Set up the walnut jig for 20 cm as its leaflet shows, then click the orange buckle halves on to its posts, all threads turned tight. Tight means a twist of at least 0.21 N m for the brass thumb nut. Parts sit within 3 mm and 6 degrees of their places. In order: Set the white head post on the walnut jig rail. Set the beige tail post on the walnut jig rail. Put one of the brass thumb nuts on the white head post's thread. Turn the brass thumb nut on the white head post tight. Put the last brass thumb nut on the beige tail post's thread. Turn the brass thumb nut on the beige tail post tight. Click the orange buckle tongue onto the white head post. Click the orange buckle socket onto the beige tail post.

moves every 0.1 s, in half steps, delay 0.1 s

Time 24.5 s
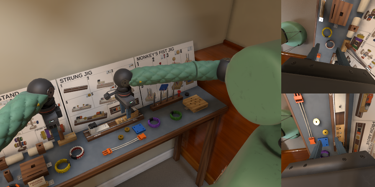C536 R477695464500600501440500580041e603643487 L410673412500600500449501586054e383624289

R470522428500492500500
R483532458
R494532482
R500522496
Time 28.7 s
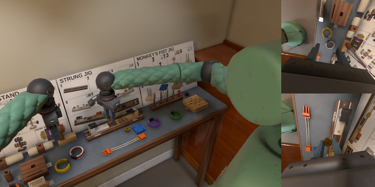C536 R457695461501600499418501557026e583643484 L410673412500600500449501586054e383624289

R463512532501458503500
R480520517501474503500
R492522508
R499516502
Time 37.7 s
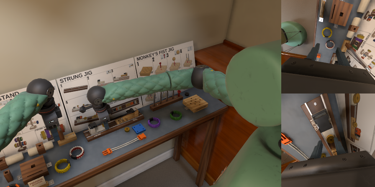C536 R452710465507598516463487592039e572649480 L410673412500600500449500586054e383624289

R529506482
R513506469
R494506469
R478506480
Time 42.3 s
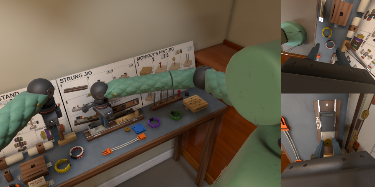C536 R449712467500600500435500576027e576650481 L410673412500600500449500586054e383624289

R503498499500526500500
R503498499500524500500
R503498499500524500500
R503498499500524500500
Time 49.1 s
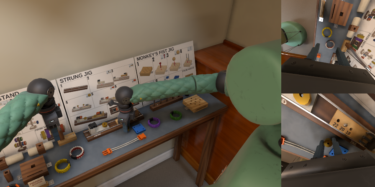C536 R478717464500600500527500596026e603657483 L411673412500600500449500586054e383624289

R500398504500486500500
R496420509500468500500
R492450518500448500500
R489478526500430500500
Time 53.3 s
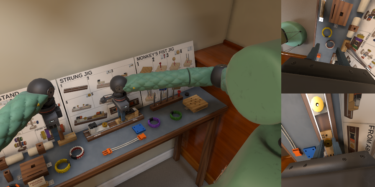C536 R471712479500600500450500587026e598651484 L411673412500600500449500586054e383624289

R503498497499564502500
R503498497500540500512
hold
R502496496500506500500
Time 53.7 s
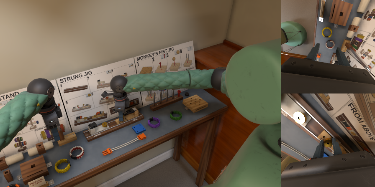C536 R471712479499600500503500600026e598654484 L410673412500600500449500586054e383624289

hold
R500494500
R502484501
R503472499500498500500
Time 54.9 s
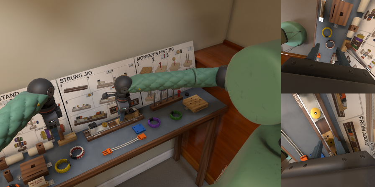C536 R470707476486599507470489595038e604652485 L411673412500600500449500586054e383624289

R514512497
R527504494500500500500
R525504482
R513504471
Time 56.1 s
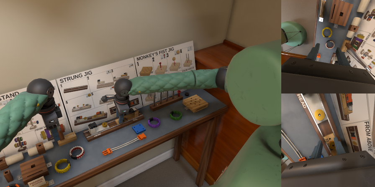C536 R468709475484598508466487593038e604653484 L410673412500600500449501586054e383624289

R529504482
R513504469
R491504470
R476504479
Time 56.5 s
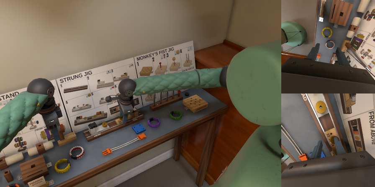C536 R473709473484598508466487593039e608652485 L411673412500600500449500586054e383624289

R472504499
R476504516
R495504528
R512506529
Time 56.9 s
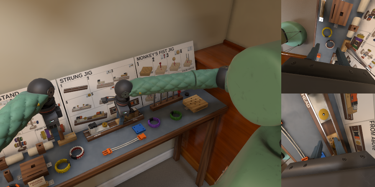C536 R468709473484598508467487593038e603653484 L411673412500600500449500586054e383625289

R528506516
R535504500
R529506482
R513506469
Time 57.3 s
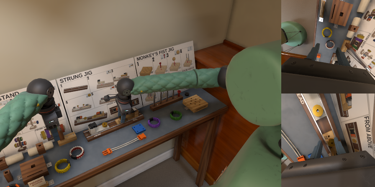C536 R470710476484598508466487593039e607652485 L410673412500600500449500586054e383624289

R491506470
R476504481
R472504499
R478506517
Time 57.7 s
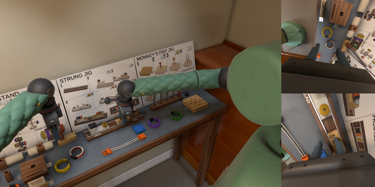C536 R471710471484598508467486593039e605653484 L411672412500600500449500586054e383624289

R493506527
R512506529
R528504516
R535506500
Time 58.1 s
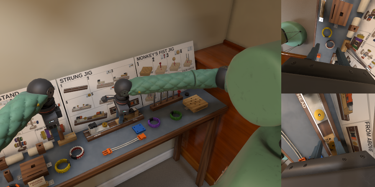C536 R468710475484598508466487593038e604653484 L410673412500600500449500586054e383625289

R528506481
R513506469
R491506470
R476506479
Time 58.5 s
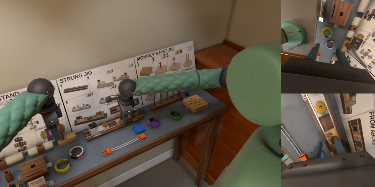C536 R473710474483598509467486593040e608653484 L411673412500600500449500586054e383624289

R470506498
R476506516
R493506527
R512506529
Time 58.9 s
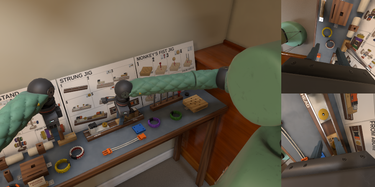C536 R468710473484598508467487593038e603653484 L411673412500600500449500586054e383625289

R530506517
R535506500
R528506481
R513506469
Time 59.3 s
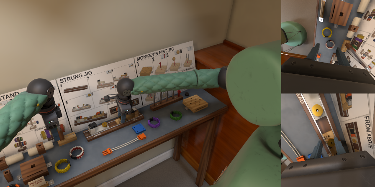C536 R471710476484598508466487593039e607653484 L410673412500600500449500586054e383625289

R493506471
R477506477
R471506496
R476506516
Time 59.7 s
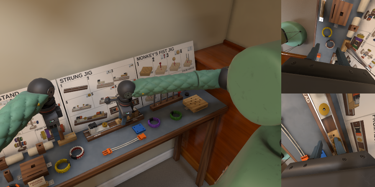C536 R471710472484598509467486593039e605653484 L411672412500600500449500586054e383624289

R493506527
R512506529
R528504516
R535504500
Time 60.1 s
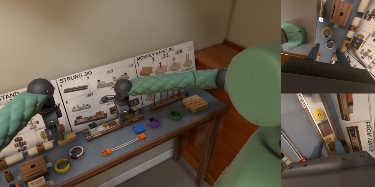C536 R468710475484598508467487593038e604653484 L410673412500600500449500586054e383625289

R528504481
R513504469e494506498
R493504471e473504497
R478504480
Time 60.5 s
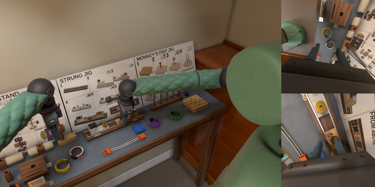C536 R473710474483598508466486593039e608653484 L411673412500600500449500586054e383624289

R474504500
R480504516
R490504518
hold
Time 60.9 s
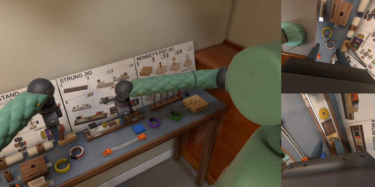C536 R469710473484598508467487593038e603653484 L411673412500600500449500586054e383624289

hold
hold
R502490501498498499503
R502480501498494499500
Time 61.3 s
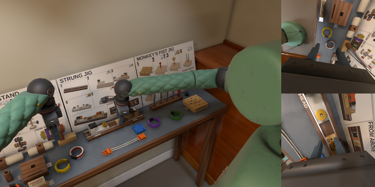C536 R468710473484598508466487593038e603653484 L411673412500600500449500586054e383624289

R504478506498476495500
R511486511497456488500
R513494516496440483500
R514498519497434481500
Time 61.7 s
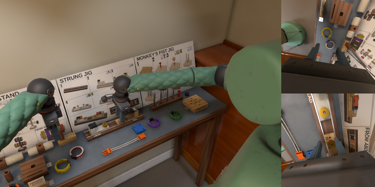C536 R469708475489599503446492584041e602650485 L411673412500600500449500586054e383624289

R512502518500442485500
R510504513501456487500
R508514508501476492500
R504520502
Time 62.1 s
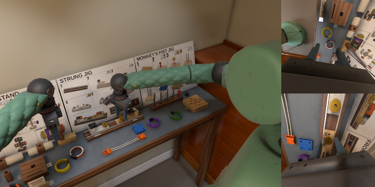C536 R471709479499600500419499558041e599646486 L410673412500600500449500586054e383624289

R503518499500498500500
R503508499500500500474
hold
hold
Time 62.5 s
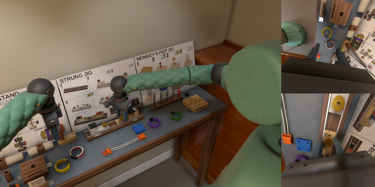C536 R471712479500600500417500556036e598647485 L411673412500600500449500586054e383624289

hold
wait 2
R503498497499510502500
R503498499499520502500
R503498499500524500500
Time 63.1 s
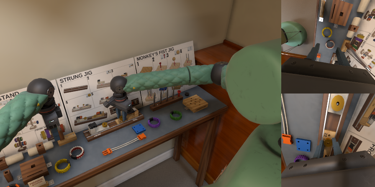C536 R471712479500600500418500557027e598647485 L411673412500600500449500586054e383624289

R503498497500524500500
R503498497500524500500
R503498497500524500500
R503498497500524500500
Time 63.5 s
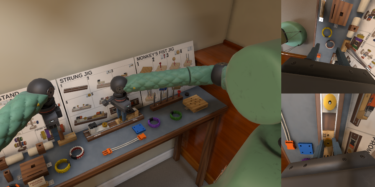C536 R471712479500600500429500570027e598648485 L410673412500600500449500586054e383624289

R503498497500526500500
R503498497500526500500
R503498497500524500500
R503498497500524500500
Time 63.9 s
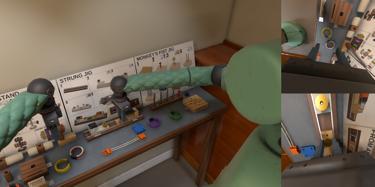C536 R471712479500600500444500583027e598649485 L411673412500600500449500586054e383624289

R503498497500524500500
R503498497500524500500
R503498497500524500500
R503496497500524500500
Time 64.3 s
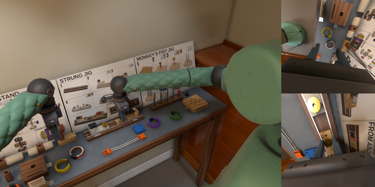C536 R471712479500600500459500591027e598650485 L411673412500600500449500586054e383624289

R503496497500526500500
R503496497500526500500
R503496497500524500500
R503496497500524500500
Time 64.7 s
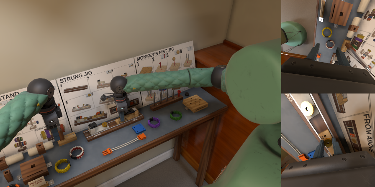C536 R471712479500600500475500597027e598651484 L410673412500600500449501586054e383624289

R503496497500524500500
R503496497500526500500
R503496497500526500500
R503496497500526500500
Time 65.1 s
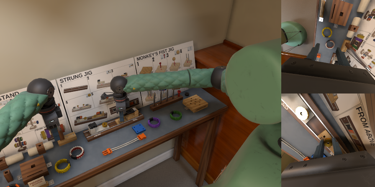C536 R471712479500600500492500600027e598652484 L411673412500600500449500586054e383624288

R503496497500524500500
R503496497500524500500
R503496497500524500500
R503496497500516500500
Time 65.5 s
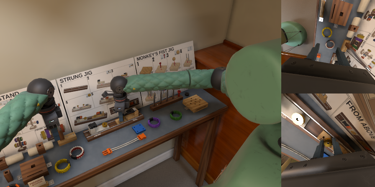C536 R471712479500600501509499600027e598654484 L411673412500600500449500586054e383624288

hold
hold
R503496499500500500500
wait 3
R503498499
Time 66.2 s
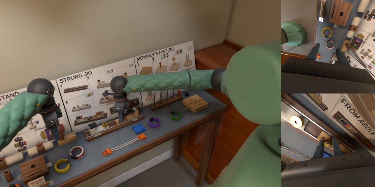C536 R471712479499600501516499599027e598654483 L411673412500600500449500586054e383624289

hold
hold
hold
R503498499500500500510
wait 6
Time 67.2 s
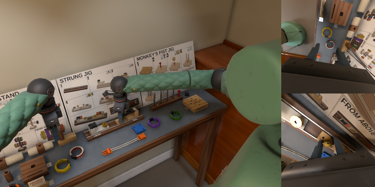C536 R471712479500600501516500599037e598654483 L411673412500600500449500586054e383624289

R503496499500490500500
R503496497500472500500
R502496496500444500500
R502496496500418500500
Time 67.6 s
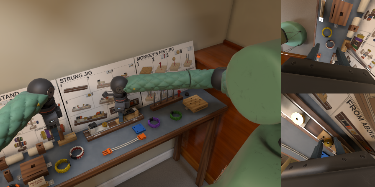C536 R471712479500600500502500600037e598654484 L411673412500600500449500586054e383624289

R503496499500402500500
R503496499500398500500
R502498501500398500500
R503498499500400500500
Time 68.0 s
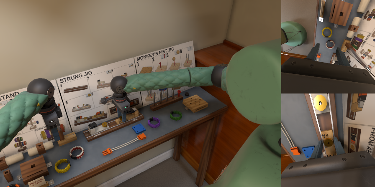C536 R471712479500600500445500584037e598650485 L411673412500600500449500586054e383624289

R503498499500418500500
R501496498502442501500
R502496501502468501500
R503498499500486500500
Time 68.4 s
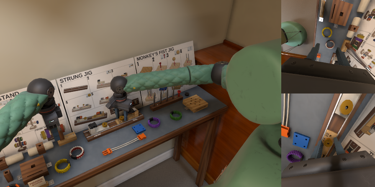C536 R471712479500600500408500539037e598647485 L411673412500600500449500586054e383624289

hold
R503498499500500500478
hold
hold
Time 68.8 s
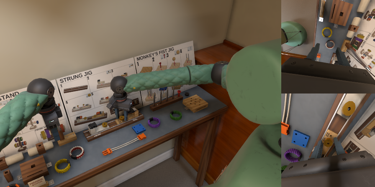C536 R471712479500600500406500533037e598647486 L411673412500600500449500586054e383624289

hold
hold
hold
R503496499500510500500
R503496499500520500500
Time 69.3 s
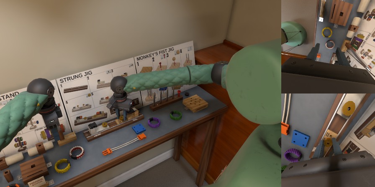C536 R471712479500600500406500533027e598647486 L411673412500600500449500586054e383624289

R503496499500526500500
R503496499500526500500
R503496499500524500500
R503496499500524500500
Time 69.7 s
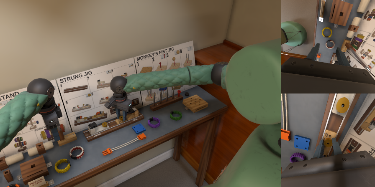C536 R471712479500600500413500549027e598647485 L410673412500600500449500586054e383624289

R503496499500526500500
R503496499500526500500
R503496499500520500500
R503496499500512500500
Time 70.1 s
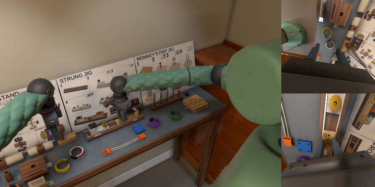C536 R471712479500600500422500563027e598648485 L410673412500600500449500586054e383624289

R503496499500500500500
hold
hold
hold
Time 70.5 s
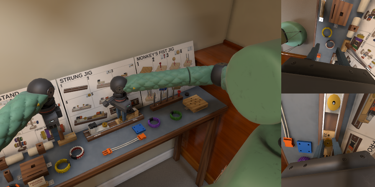C536 R471712479500600500423500564026e598649485 L411673412500600500449500586054e383624289

hold
R503496499500498500515
hold
hold
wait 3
